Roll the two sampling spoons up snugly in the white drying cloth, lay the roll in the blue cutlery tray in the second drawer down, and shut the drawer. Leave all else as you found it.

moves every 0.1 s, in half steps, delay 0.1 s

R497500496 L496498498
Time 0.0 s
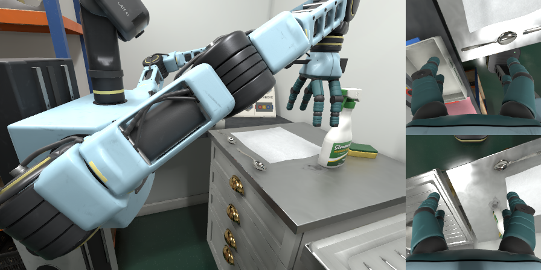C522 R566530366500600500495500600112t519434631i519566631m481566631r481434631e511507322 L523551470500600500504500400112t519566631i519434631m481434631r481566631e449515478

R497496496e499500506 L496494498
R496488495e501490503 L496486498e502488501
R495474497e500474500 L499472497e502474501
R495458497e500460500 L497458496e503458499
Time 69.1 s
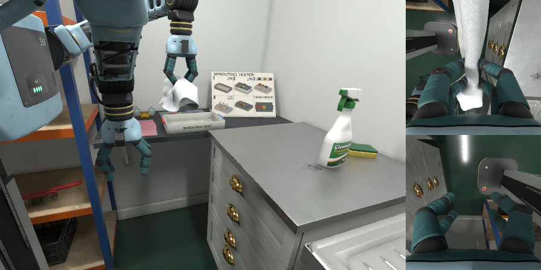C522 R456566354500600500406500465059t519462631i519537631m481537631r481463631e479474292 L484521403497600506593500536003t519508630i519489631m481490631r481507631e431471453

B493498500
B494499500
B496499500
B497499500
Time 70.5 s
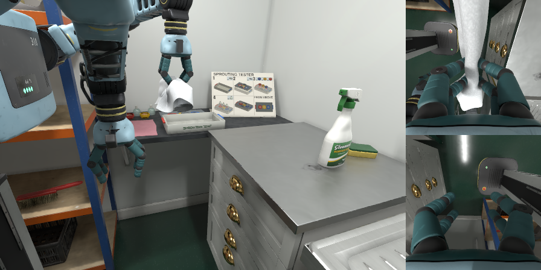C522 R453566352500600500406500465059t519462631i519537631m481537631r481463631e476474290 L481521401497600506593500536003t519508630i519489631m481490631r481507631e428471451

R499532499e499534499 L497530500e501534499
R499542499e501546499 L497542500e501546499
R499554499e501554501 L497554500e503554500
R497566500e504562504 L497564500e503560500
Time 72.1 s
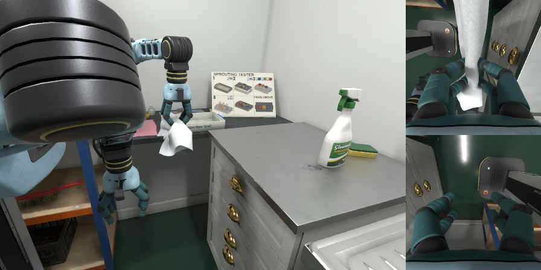C522 R453597352500600500406500465059t519462631i519537631m481537631r481463631e476506290 L481552401497600506593500536003t519508630i519489631m481490631r481507631e428502451

R499558499e500558500 L497556500e501558499
R497554500e499558499 L497554500e501558499
R497558500e500560500 L497558500e501560499
R497558500e500562500 L497558500e501562499
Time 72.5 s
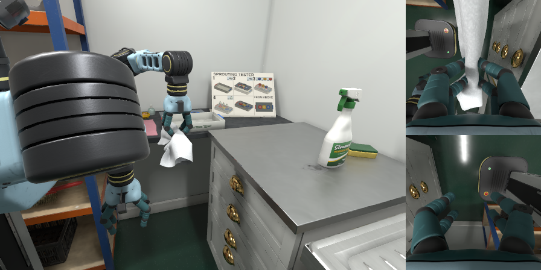C522 R453608352500600500406500465059t519462631i519537631m481537631r481463631e476515290 L481562401497600506593500536003t519508630i519489631m481490631r481507631e428511451

R499560499e500562500 L497560500e501562499
R499560499e500562500 L497560500e501562499
R499558499e500562500 L497558500e501562499
R497558500e500562500 L497558500e501560499
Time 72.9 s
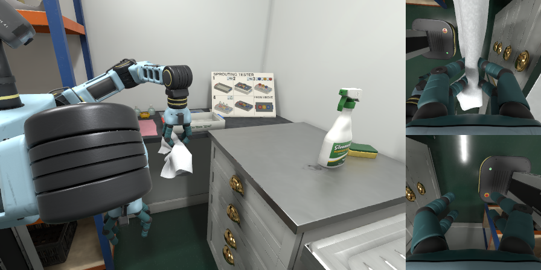C522 R453617352500600500406500465059t519462631i519537631m481537631r481463631e476524290 L481572401497600506593500536003t519508630i519489631m481490631r481507631e428521451

R499558501e500562500 L499556499e501560499
R499556501e500560500 L499556499e501560499
R500552500e500556497 L499550499e501558499
R499542499e497550494 L497542500e500552497
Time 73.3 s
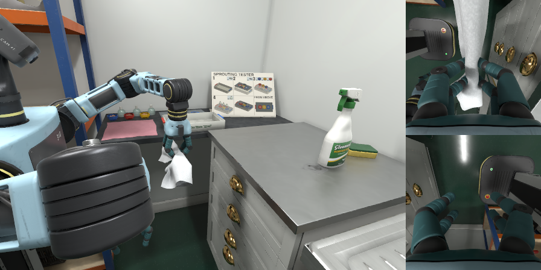C522 R453626353500600500406500465059t519462631i519537631m481537631r481463631e476533290 L481581401497600506593500536003t519508630i519489631m481490631r481507631e428530451

R499532499e497538494 L497530500e500540497
R497520500e499524499 L497518500
hold
hold
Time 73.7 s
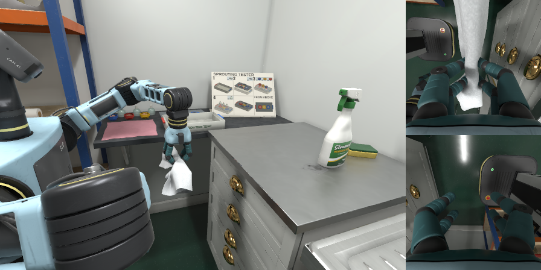C522 R453632352500600500406500465059t519462631i519537631m481537631r481463631e476540290 L481587401497600506593500536003t519508630i519489631m481490631r481507631e428537451

hold
hold
hold
R517508517510520510500t500501500i500498500m500498500r500502500
R536518535523538519500t500505499i500492499m500492499r500508499
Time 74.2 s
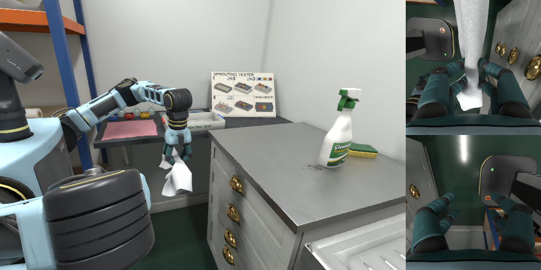C522 R453632353500600500406500465059t519462631i519537631m481537631r481463631e476540290 L481587401497600506593500536003t519508630i519489631m481490631r481507631e428537451

R553526549533556529500t500503500i500498500m500498500r500502500
R560530553539564532500t500506499i500492499m500492499r500508499
R563530556540568533500t500500501i500502500m500502500r500498500
R564530557540568533500t500499500
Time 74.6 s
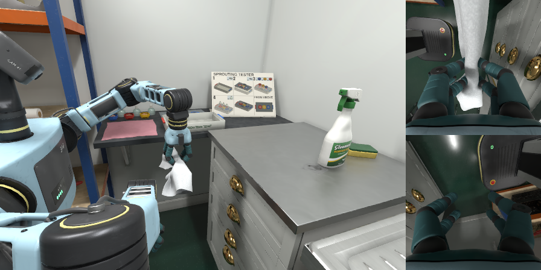C522 R459635359489598515401491488051t519466631i519533631m481533631r481467631e477547284 L481587401497600506593500536003t519508630i519489631m481490631r481507631e428537451

R563532558540570533500
R563532558540570533500
R563532558540570533500
R563532558541570532500e500560486
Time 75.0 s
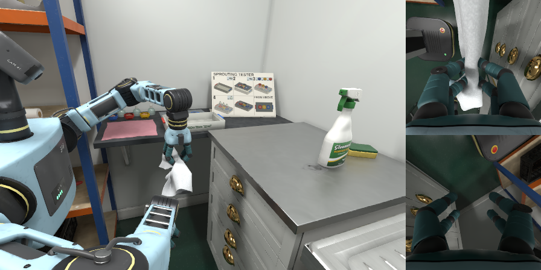C522 R470641370482588543408469524054t519465631i519535631m481535631r481465631e477558278 L481587401497600506593500536003t519508630i519489631m481490631r481507631e428537451

R563532558541570532500e500558494
R563532558543570533500e501558504
R563532558543570533500e502560510
R560532559542570535500
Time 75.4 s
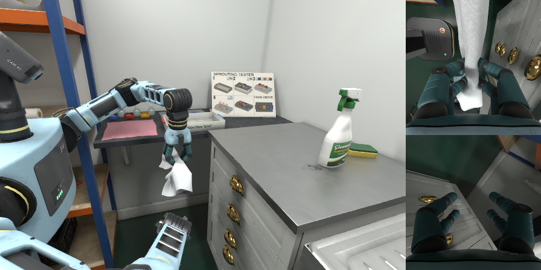C522 R480646380487573567429446545054t519465631i519535631m481535631r481465631e477567277 L481587401497600506593500536003t519508630i519489631m481490631r481507631e428537451

R560532559540570533500
R557528559540570533500
R555522553543570528500e518512570
R554514544541572521500e509530554
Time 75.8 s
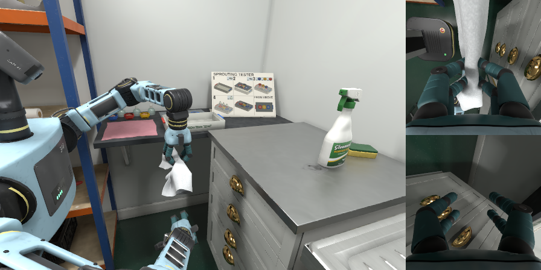C522 R490650390503556583459425552054t519465631i519535631m481535631r481465631e479574282 L481587401497600506593500536003t519508630i519489631m481490631r481507631e428537451

R551508533541574512500e499554535
R548504525537578505500e492570528
R547502518535580501500e488576533
R543498516534582500500e485578544
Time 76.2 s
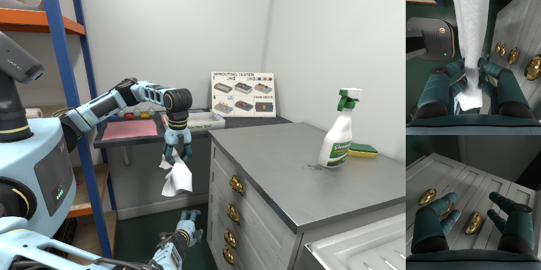C522 R499651396533538587485412545054t519465631i519535631m481535631r481465631e479580289 L481587401497600506593500536003t519508630i519489631m481490631r481507631e428537451

R543494516535582498500e481580554
R540492516535582498500e475582565
R541492518537582499500e469582578
R541492518537580499500e460580590
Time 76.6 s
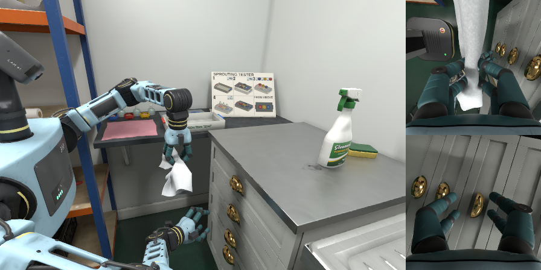C522 R507650398567523571501405530054t519465631i519535631m481535631r481465631e477591296 L481587401497600506593500536003t519508630i519489631m481490631r481507631e428537451

R540492519537580499500e452576601
R540492519535578498500e446566607
R548492519525560500500
R558492520517538500500
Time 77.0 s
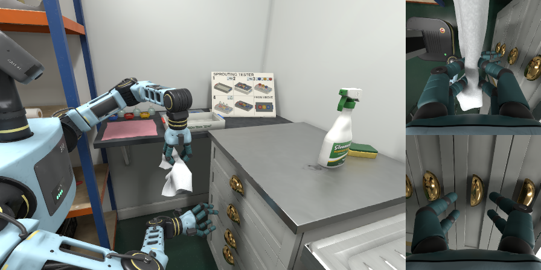C522 R515649401590512541509401509054t519465631i519535631m481535631r481465631e471603310 L481587401497600506593500536003t519508630i519489631m481490631r481507631e428537451

R567494523
R570496523
R553496518
hold
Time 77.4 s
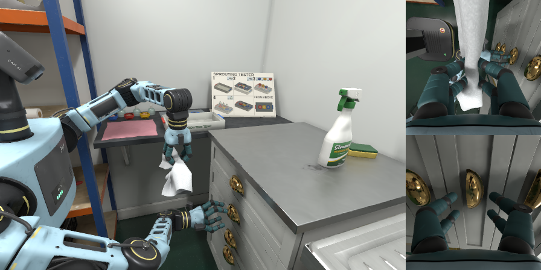C522 R525648404595510530509400503054t519465631i519535631m481535631r481465631e467606320 L481587401497600506593500536003t519508630i519489631m481490631r481507631e428537451

hold
hold
hold
hold
R511498508
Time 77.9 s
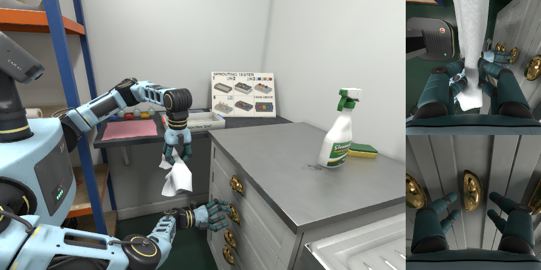C522 R527648405595510531510401503054t519465631i519535631m481535631r481465631e467605322 L481587401497600506593500536003t519508630i519489631m481490631r481507631e428537451

R521498518
R530498521
R530498518
R521498510
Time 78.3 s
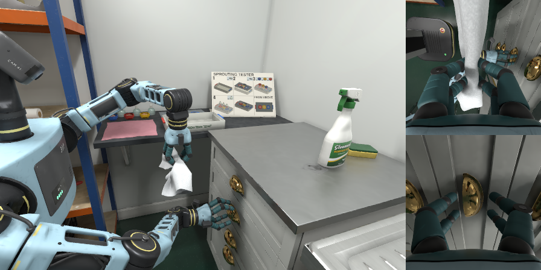C522 R531648407595510530509400503054t519465631i519535631m481535631r481465631e466605324 L481587401497600506593500536003t519508630i519489631m481490631r481507631e428537451

hold
hold
Rt500505500i500495500m500495500r500505500
hold
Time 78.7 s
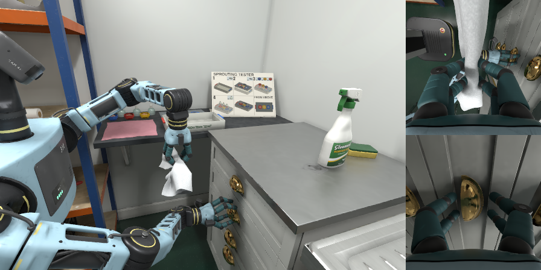C522 R533648408595510531509400503054t519465631i519535631m481535631r481465631e465605327 L481587401497600506593500536003t519508630i519489631m481490631r481507631e428537451

Rt500505500i500495500
Rt500505500i500495500m500495500r500505500
Rt500505500i500495500m500495500r500504500
Rt500505500i500495500m500495500r500504500
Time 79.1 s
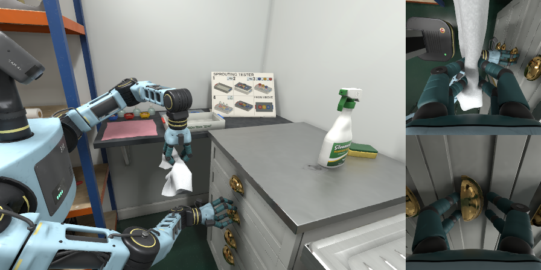C522 R533648408595510531509401503042t519471631i519529631m481530631r481470631e465605327 L481587401497600506593500536003t519508630i519489631m481490631r481507631e428537451

Rt500505500i500495500m500495500r500504500
Rt500505500i500495500m500495500r500504500
Rt500505500i500495500m500495500r500504500
Rt500505500i500495500m500495500r500504500
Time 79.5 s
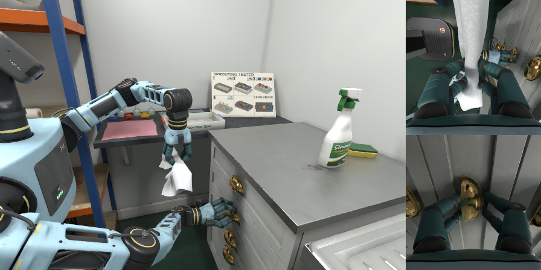C522 R533648408595510531510401503031t519477631i519524631m481524631r481475631e465605327 L481587401497600506593500536003t519508630i519489631m481490631r481507631e428537451

Rt500499500i500495500m500495500r500504500
Ri500495500m500495500r500504500
R499496499i500495500m500495500r500501500
Ri500495500m500495500r500499500
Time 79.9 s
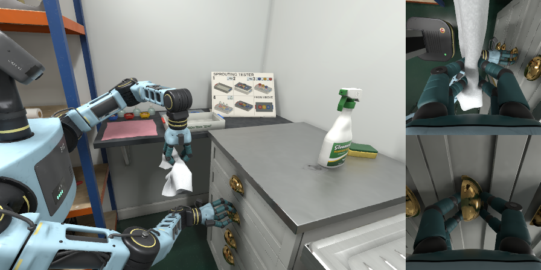C522 R533648408595510531509401503025t519477631i519518631m481519631r481478631e465605327 L481587401497600506593500536003t519508630i519489631m481490631r481507631e428537451

Ri500495500m500495500
Ri500495500m500495500
Ri500495500m500495500
Rt500503499i500496498m500496498r500505499
Rt500510497i500487494m500487494r500516495
Rt500516495i500478489m500479489r500525491
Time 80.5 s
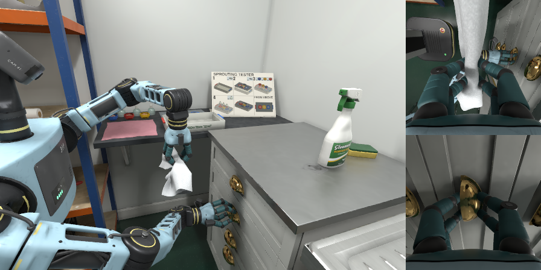C522 R533648408595510531509400503021t519476631i519513632m481514631r481476631e465605327 L481587401497600506593500536003t519508630i519489631m481490631r481507631e428537451

Rt500517494i500476487m500476487r500526489
Rr500524490
Rt500514495
hold
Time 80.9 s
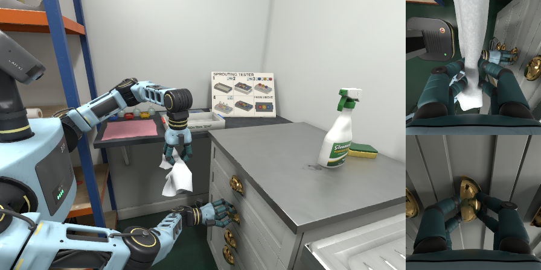C522 R534648409595510531509400503014t519480630i519511630m481512630r481480630e465605327 L482587401497600506593500536003t519508630i519489631m481490631r481507631e428537451

hold
hold
R477498492
R450498482
R416498472
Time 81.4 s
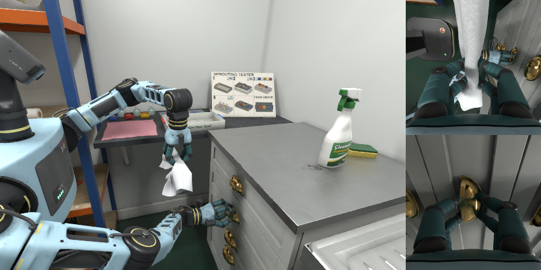C522 R533648408595509531509400503014t519480630i519511630m481511630r481480630e465605327 L482587401497600506593500536003t519508630i519489631m481490631r481507631e428537451

R385498461
R365498455
R364498454
R368500455
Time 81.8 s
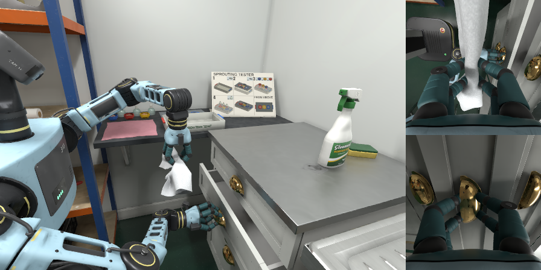C522 R517648403595509531509400503013t519481630i519510629m481510629r481481630e466608319 L481587401497600506593500536003t519508630i519489631m481490631r481507631e428537451

R368500455
R365500455
R364500454
R364500454
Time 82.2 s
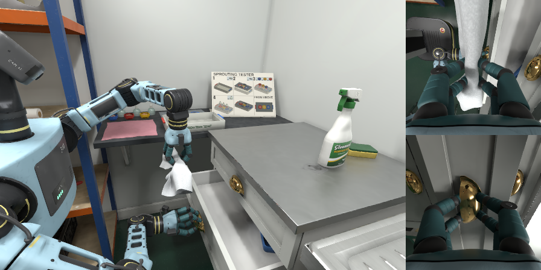C522 R497648396595509531509400503013t519481630i519510629m481510629r481481630e464612312 L481587401497600506593500536003t519508630i519489631m481490631r481507631e428537451

R365500455500500500500
R365500455
R364500457
R364500457
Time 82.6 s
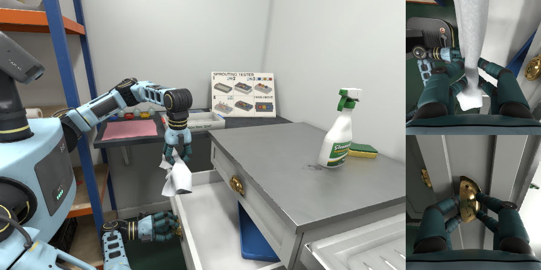C522 R477648390595508532508400503012t519481630i519510629m481510629r481481630e458618308 L481587401497600506593500536003t519508630i519489631m481490631r481507631e428537451

R364500457
R364500457
R364500457
R364500457500500500500
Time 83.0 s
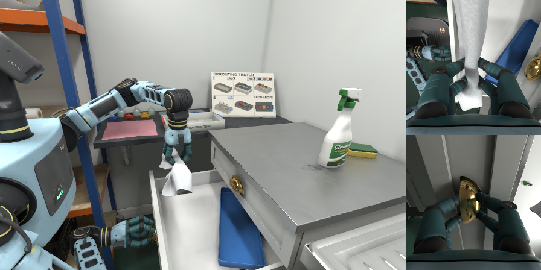C522 R456648383595508531508400502012t519481630i519510629m481510629r481481630e451624307 L481587401497600506593500536003t519508630i519489631m481490631r481507631e428537451

R364500457
R374500461
R393500466500496503500
R423500476
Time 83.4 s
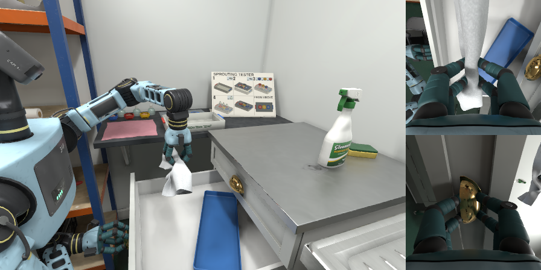C522 R437648376595507532507400502012t519481629i519510629m481510629r481482630e438630305 L481587401497600506593500536003t519508630i519489631m481490631r481507631e428537451

R455500487
hold
hold
hold
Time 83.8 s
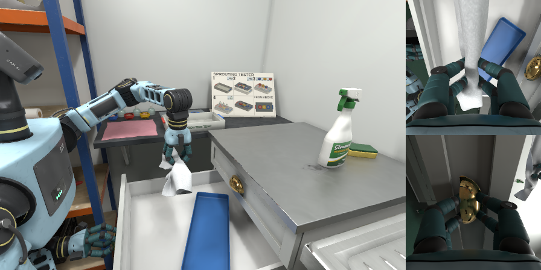C522 R430648374594507533507400502012t519481630i519510629m481510629r481482630e431633303 L481587401497600506593500536003t519508630i519489631m481490631r481507631e428537451

hold
Re491502492 L518522495503510494500
L542550491503520489500
L568578485505532483500
L582594482507538479500
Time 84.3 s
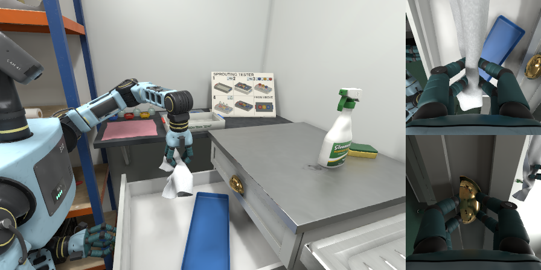C522 R430648374594507533507400502012t519481630i519510629m481510629r481482630e430633302 L484590400499600507595498533003t519508630i519489631m481490631r481507631e429538450

L589602480508544477500e540546464
L593606479507546476500m500517492e539550463
L594608480508546474500e538554461
L592610483507544473500e535560464
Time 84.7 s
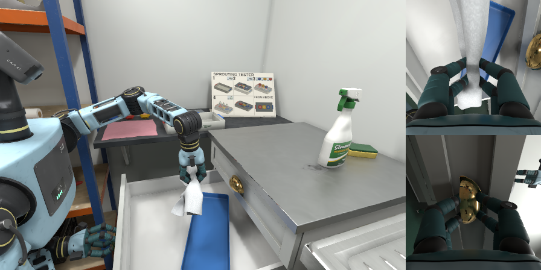C522 R430648374594507533507400502012t519481630i519510629m481510629r481482630e430633302 L498605397511599509599488511003t519508630i519489631m481490631r481507631e436545444

L579608485507536476500e531562466
L565606488505526477500e526558467
L551604491505516480500
L535600495504508482500
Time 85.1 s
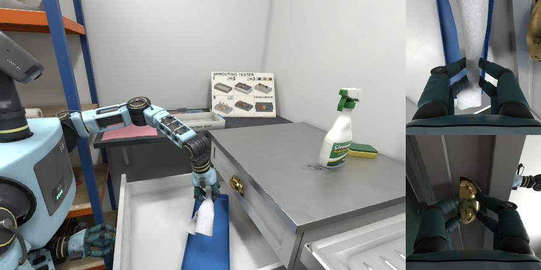C522 R430648374594507533507400502012t519481630i519510629m481510629r481482630e430633302 L511623395524597509597477491003t519508630i519489631m481490631r481507631e441555439

L514594497
L494584500503500491500
L479574502
L470564502501500496500
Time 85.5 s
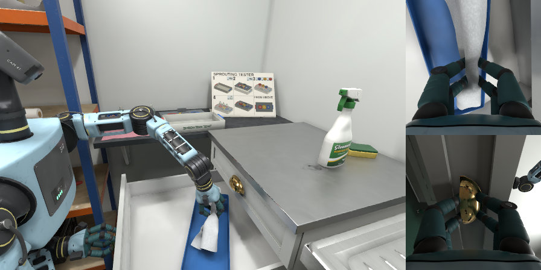C522 R430648374594507533507400502012t519481630i519510629m481510629r481482630e430633302 L516638394531595510595470487003t519508630i519489631m481490631r481507631e443562436

L467554502
L466546503e497512511
L469540503e497508509
L470536505
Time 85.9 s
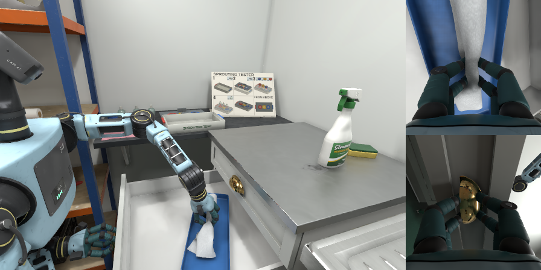C522 R430648374594507533507400502012t519481630i519510629m481510629r481482630e430633302 L511647394533594511594469487003t519508630i519489631m481490631r481507631e442566437

L479526502
hold
hold
hold
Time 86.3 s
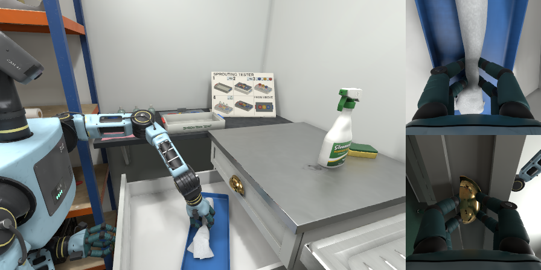C522 R430648374594507533507400502012t519481630i519510629m481510629r481482630e430633302 L508652395533594511594469487003t519508630i519489631m481490631r481507631e442567439

Lr500482491
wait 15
Lt500491496i500516493m500516493r500484492
Lt500499498i500507496m500506496r500494496
Lt500509500i500494499m500493499r500509499
Lt500514501i500488500m500487500r500515500
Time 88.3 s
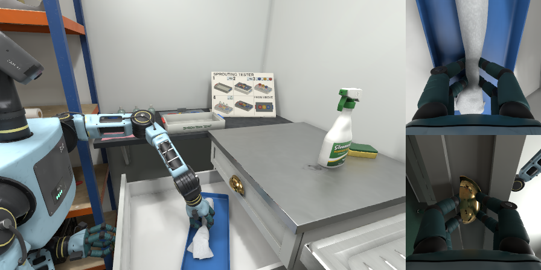C522 R430648374594507533507400502012t519481630i519510629m481510629r481482630e430633302 L508652395533594510594469487004t519509630i519489631m481490631r481508631e442567439

Lt500514501i500486500m500486501r500517500
Lr500512500
Lt500503500i500496500m500491501r500505500
Lm500491501
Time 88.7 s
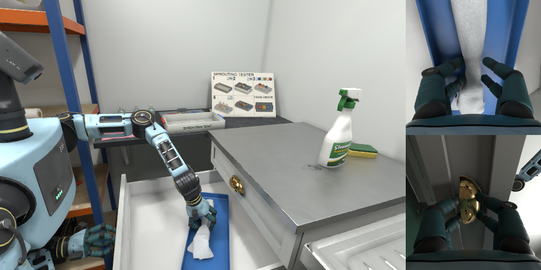C522 R430648374594507533507400502012t519481630i519510629m481510629r481482630e430633302 L508652395533594510594469487031t519524631i519476631m481482630r481523631e442567439

L496498501t500507500i500493500m500482501r500507500
L493490499m500480501
L490480499m500479501r500507500
L486470497m500482501
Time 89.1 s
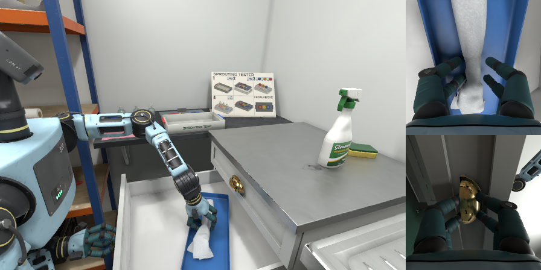C522 R430648374594507533507400502012t519481630i519510629m481510629r481482630e430633302 L507651395533594510594469487042t519529631i519471631m481471630r481529631e442567439

L483456497
L476434493m500495500
L470412491m500503500
L466392489m500509500e483436520
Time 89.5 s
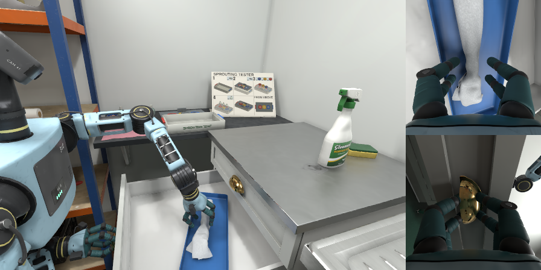C522 R430648374594507533507400502012t519481630i519510629m481510629r481482630e430633302 L505644394533594510594468487045t519531631i519469631m481458631r481531631e441563441

L464378488m500510500e480428517
L463366486m500508500
L464364488
L466374489
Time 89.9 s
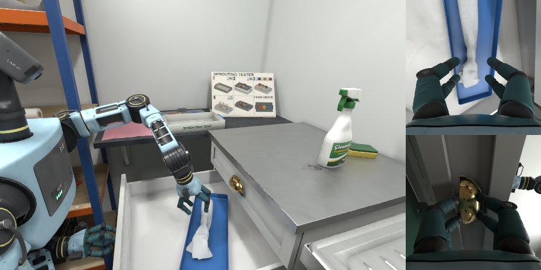C522 R430648374594507533507400502012t519481630i519510629m481510629r481482630e430633302 L499625392533594510594468487045t519531631i519469631m481467631r481531631e438552444

L472400492
L483436495
L491466497
hold
